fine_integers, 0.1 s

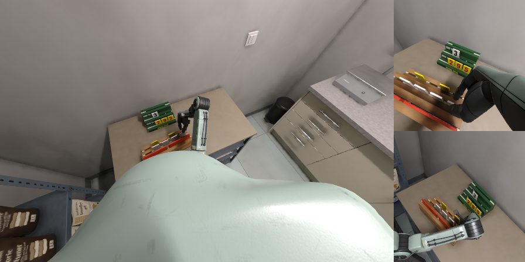R 539 -66 147, -34 30 -89, 93 24 -27, 2, tips 24 30 149, 27 60 147, 7 43 87, -12 40 81. Camera 93 -21 889, 46 -15 -87, -31 -95 0
53865,-6600,14685,-16958,-20639,-241,204,2445,3045,14882,2738,5991,14703,747,4327,8675,-1226,3991,8090

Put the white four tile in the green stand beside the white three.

53857,-6599,14690,-16954,-20643,-240,210,2431,3068,14879,2735,5930,14624,748,4330,8668,-1223,3992,8080
